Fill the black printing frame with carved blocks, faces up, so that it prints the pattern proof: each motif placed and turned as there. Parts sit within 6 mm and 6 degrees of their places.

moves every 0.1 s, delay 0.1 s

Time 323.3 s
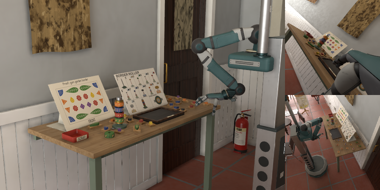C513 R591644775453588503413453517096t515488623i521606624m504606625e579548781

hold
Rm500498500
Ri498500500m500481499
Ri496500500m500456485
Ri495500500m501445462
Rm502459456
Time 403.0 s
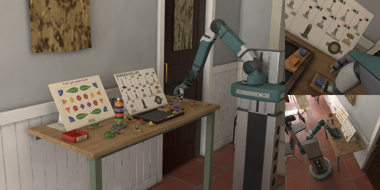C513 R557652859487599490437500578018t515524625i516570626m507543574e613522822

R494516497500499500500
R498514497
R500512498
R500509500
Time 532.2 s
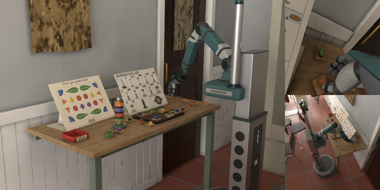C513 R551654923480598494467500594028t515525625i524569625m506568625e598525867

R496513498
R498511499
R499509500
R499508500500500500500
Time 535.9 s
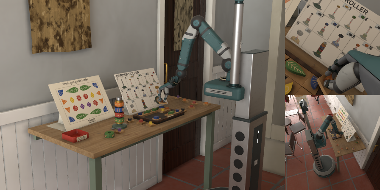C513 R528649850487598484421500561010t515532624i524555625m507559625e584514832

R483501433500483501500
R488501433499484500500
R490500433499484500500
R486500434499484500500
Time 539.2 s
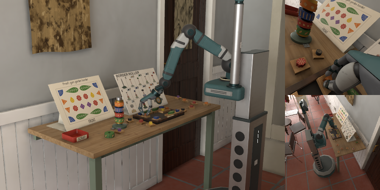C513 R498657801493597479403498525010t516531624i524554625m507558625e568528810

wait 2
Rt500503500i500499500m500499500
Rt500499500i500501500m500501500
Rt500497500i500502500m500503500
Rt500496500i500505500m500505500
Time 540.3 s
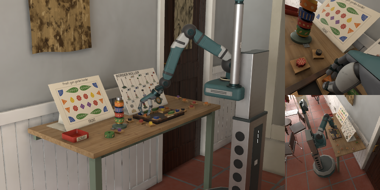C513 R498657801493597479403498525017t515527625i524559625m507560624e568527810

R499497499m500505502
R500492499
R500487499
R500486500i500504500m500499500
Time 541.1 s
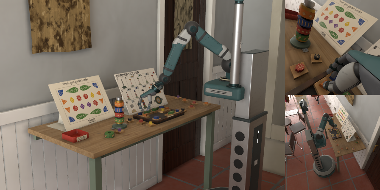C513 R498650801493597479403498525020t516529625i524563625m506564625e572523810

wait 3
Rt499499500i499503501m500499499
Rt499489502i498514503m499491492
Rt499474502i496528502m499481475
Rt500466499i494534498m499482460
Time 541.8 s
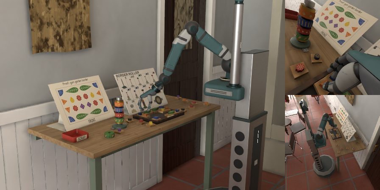C513 R498651801493597479403499525033t514518627i522579628m505553615e572523810

Rt501470496i494527495m501491461
Ri495515496m501498478
Rm501499492
Rm500500496
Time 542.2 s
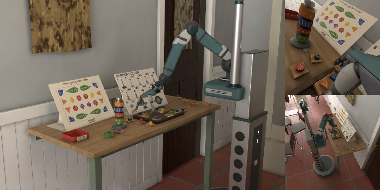C513 R498651801493597479403499525070t515489623i516606624m506543578e572523810

Rt500501500i500499500
R498500495500499499500t500517501i500488502
R495501486500497499500
R492502474501494500500t500514501i500485501
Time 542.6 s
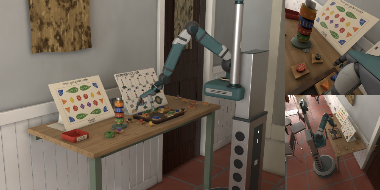C513 R497651798494598479403499523053t516501624i516596625m506544575e571523809

R490503464501491500500t500513500i500488500
R491503464501492500500t499514500i499489500
R493502471501494500500t500513500i500489500
R496500482501496500500t500509500i500488500
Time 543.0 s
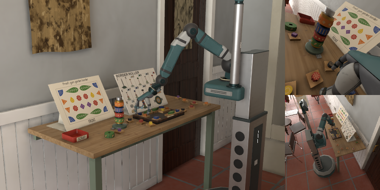C513 R493652785497598480401499512034t515515625i515584626m506544575e569526803

R499500492500498500500t500502500i500490500
Rt500502500i500495500
Rt500500499i500498500
Rt500504499i500496499m500500498
Rt500501500m500500499
R501501500499501500500t500499500i499500500m500500501
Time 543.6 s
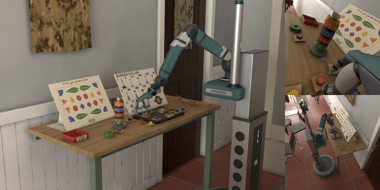C513 R493652782497598480400499510020t515522624i516571625m506543573e569527801

R500503498496504500500t500502500i500497500m501500500
R499507496493507501500t500500501i500501500m500500501
R499511494491509502500t500504500i500497500m500500499
R500515495491509501500t500499500i500502500m500500501
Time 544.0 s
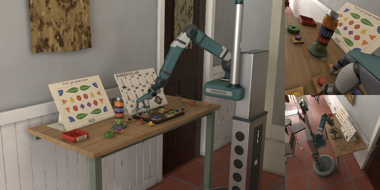C513 R492654781495596473402499517019t515522625i515570625m506543574e567529800

R500515497495505501500t500499500
R500512499
R500509500
R500507500
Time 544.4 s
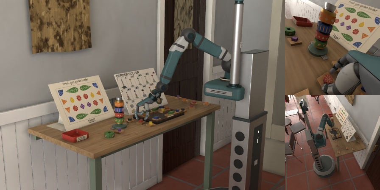C513 R492660779492594468403499524020t515522624i515571625m507543574e565533800

hold
hold
hold
Rt500506500i500496500
hold
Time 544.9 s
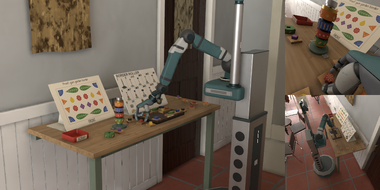C513 R492661779492594468403499524020t515522625i515572625m507543575e564534799

Rt500506500
Rt500505500i500496500
Rt500500499
Rt500503499i500498500m500500499
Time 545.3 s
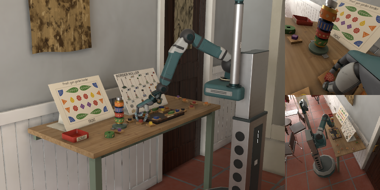C513 R492661779492594468403499524013t515527625i515568625m507543574e564534799

R500498500t500504499i500498499m500500497
R500489500t500505499i500497499
R504479501m500500497
R519474505500501500500t500503500m500500497
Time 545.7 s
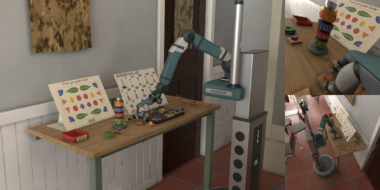C513 R492658779491594468403499524010t515530624i515566625m507543572e567531800

R535474509
R549483512m500500498
R558493515500501499500t500503499
R559499521500503499500
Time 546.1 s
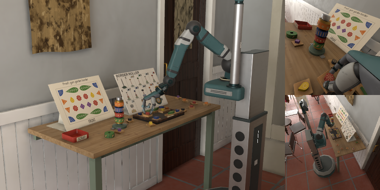C513 R509649783491594468403499525010t515530624i515566625m507543569e576518802

R554500530500505500500
R540501543500510500500
R525501554500514499500
R512501561500516499500
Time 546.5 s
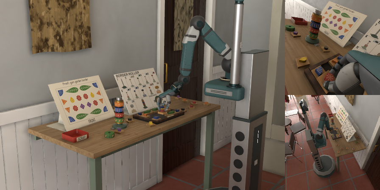C513 R528649796487594468406499533010t515530624i515566625m507543569e580514807

R505500565500517499500
R504500566500518499500
R507500567501518500500
R512500567501518500500
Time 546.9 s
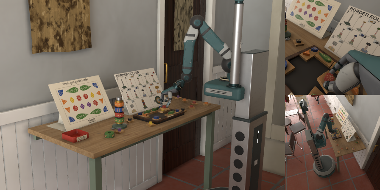C513 R532649821481594471417500556010t515530624i515566625m507543569e582514821

R517501567501518500500
R521501565501518500500
R525500564501518500500
R529500562501518500500
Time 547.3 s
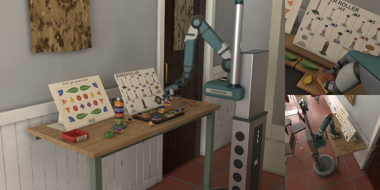C513 R538649848474594478434500575010t515530624i515566625m507543569e586514835

R533500560501518499500
R537501558500518499500
R541500556501518500500
R545500552501518500500
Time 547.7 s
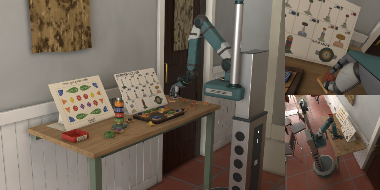C513 R551649873469594485457500590010t515530624i515566625m507543569e594513847

R548501549500518499500
R551501546500518499500
R554501543501518500500
R557500539501518500500
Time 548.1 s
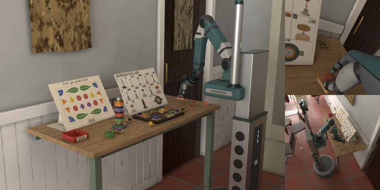C513 R573649895466594495486500599010t515530624i515566625m507543569e607514859

R559500535500518499500
R561501530500518499500
R563501526500518499500
R565501522501518499500
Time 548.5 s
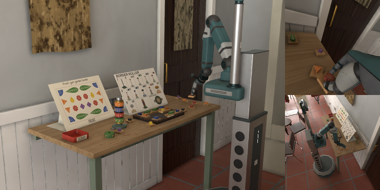C513 R597649909466594504512500599010t515530624i515566625m507543569e621514865

R566500519501518499500
R567501514500518499500
R568501509500518499500
R569501504500518499500
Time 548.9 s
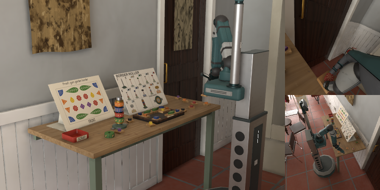C513 R624649916468594513538500593010t515530624i515566625m507543569e635514867

R569500500500519500500
R569500495500519500500
R567501491500518499500
R563501488500516499500
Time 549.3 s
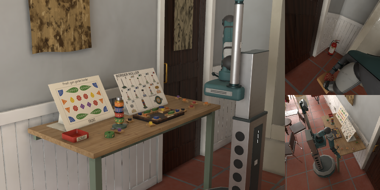C513 R648649916472594520559500581010t515530624i515566625m507543569e646514866

R557501486500515499500
R544501487500512499500
R530500490500508499500
R516500494
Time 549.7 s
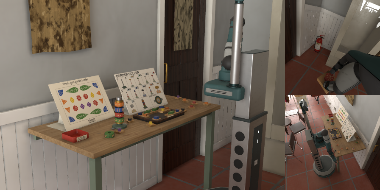C513 R672649910477594526576500565010t515530624i515566625m507543569e659514862

R507500497
hold
hold
hold
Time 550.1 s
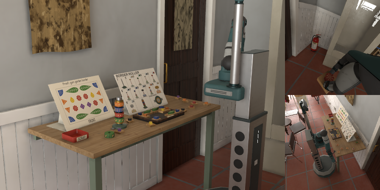C513 R675649909478594526577500564010t515530624i515566625m507543569e660514862

hold
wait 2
B498500500
B489500500
R501500499 B474500500
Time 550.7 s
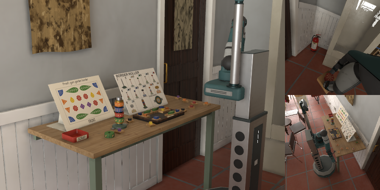C513 R675649909479594526577500564010t515530624i515566625m507543569e660514862

B460500500
R502499498500500501500 B455500500
B458500500
B469500501
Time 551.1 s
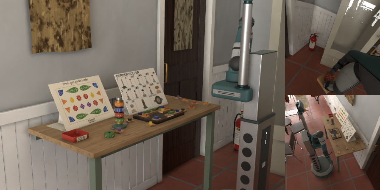C513 R689649897478594526577500564010t515530624i515566625m507543569e675514849

R499501501 B485500501
B497500503
B501500508
B501500516
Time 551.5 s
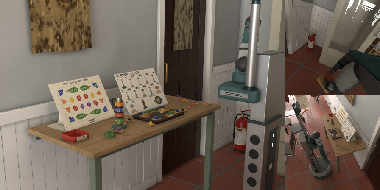C513 R692649894478594526577500564010t515530624i515566625m507543569e677514846

B500500523
B500500530
R499500500 B500500536
B500500542
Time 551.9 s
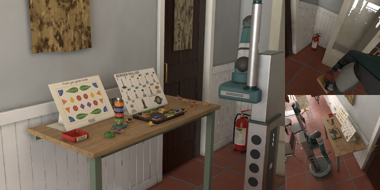C513 R685649895477594525572500569010t515530624i515566625m507543569e674514847

B500500547
B500500553
B500500558
R499500500 B500500563
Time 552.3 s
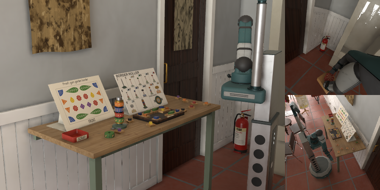C513 R667649897473594520560500580010t515530624i515566625m507543569e662514848

B500500567
B500500572
B500500575
B500500577
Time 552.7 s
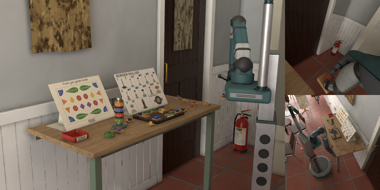C513 R643649895469594514542500591010t515530624i515566625m507543569e649514846

B500500579
B500500582
B500500583
B500500583
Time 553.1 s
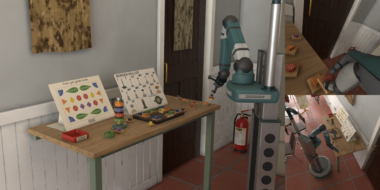C513 R621649888467594507521500598010t515530624i515566625m507543569e638514842

B500500584
B500500584
B500500582
B500500580
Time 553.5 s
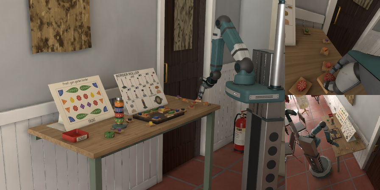C513 R594649871466594497493500600010t515530624i515566625m507543569e622514831

B500500579
B500500576
B500500573
B500500569
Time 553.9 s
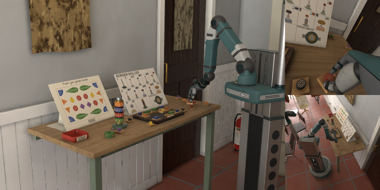C513 R576649852468594490469500595010t515530624i515566625m507543569e613514820

B500500565
B500500560
B500500554
B500500549
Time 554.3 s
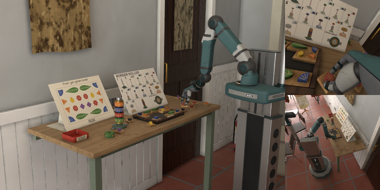C513 R566649836470594484453500588010t515530624i515566625m507543569e609514812

B500500544
B500500538
B500500532
R500500501 B500500525
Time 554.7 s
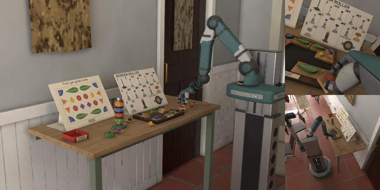C513 R560649822472594480442500581010t515530624i515566625m507543569e606514804

B500500518
B500500511
B500500505
hold
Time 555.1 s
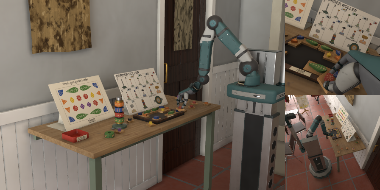C513 R558649816474594479437500578010t515530624i515566625m507543569e605514800

hold
hold
B503500500
B510500500
B518500501
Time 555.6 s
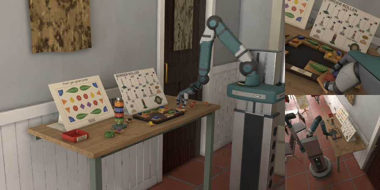C513 R558649815474594478437500578010t515530624i515566625m507543569e604514799

B525500501
B531500501
B538500501
B545500501
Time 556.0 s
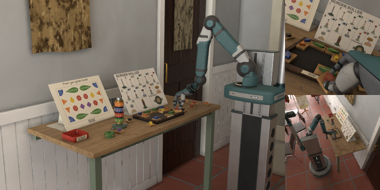C513 R549649806474594478437500577010t515530624i515566625m507543569e595514789

B550500501
B555500501
B560500502
B564500502
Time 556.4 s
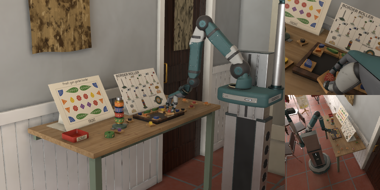C513 R534649788474594478436500577010t515530624i515566625m507543569e578514771

B567500502
B569500502
B570500502
B571500502
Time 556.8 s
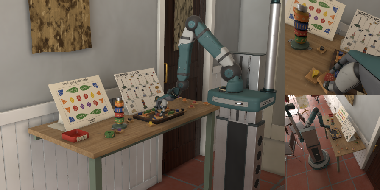C513 R514649765474594478436500577010t515530624i515566625m507543569e558514748

B571500502
B570500502
B568500502
B566500502
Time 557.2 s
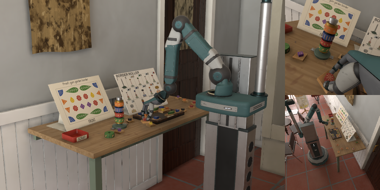C513 R493649741474594478436500576010t515530624i515566625m507543569e538514725

B563500502
B558500502
B553500501
B549500501
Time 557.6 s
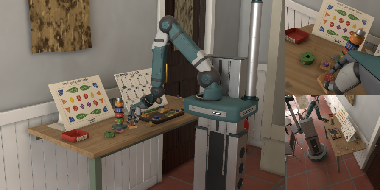C513 R475649721474594478435500576010t515530624i515566625m507543569e521514705

B543500501
B536500501
B529500501
B522500501
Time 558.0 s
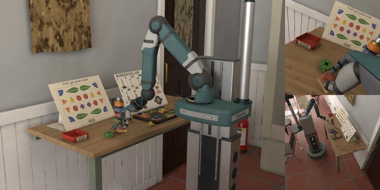C513 R463649707474594478435500576010t515530624i515566625m507543569e510514692

B515500500
B508500500
B502500495
B500500485
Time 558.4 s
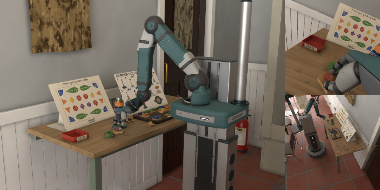C513 R460649702474594478435500576010t515530624i515566625m507543569e507514689

B500500470
R500500500 B500500457
B499500445
B499500437
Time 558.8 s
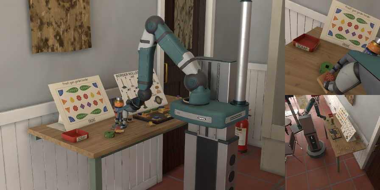C513 R462649711473594480441500581010t515530624i515566625m507543569e508514693

R500500501 B500500431
R500500501500500500500 B500500428
B500500427
B500500431
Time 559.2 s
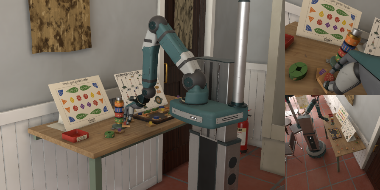C513 R473649735469594487462500592010t515530624i515566625m507543569e515514708

B500500438
B500500446
B500500457
R500500500 B500500471
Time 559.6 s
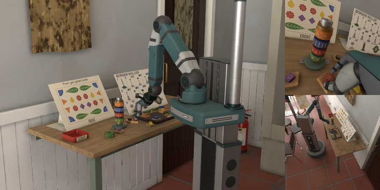C513 R484649750467594492478500597010t515530624i515566625m507543569e520514715

R499500499 B500500486
hold
hold
hold
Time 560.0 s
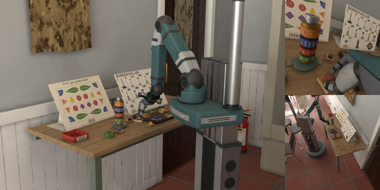C513 R488649754467594494483500599010t515530624i515566625m507543569e522514718

R501499509500502500500 B500500500
R502499519500503500500
R505499531500505500500
R509499542500507500500
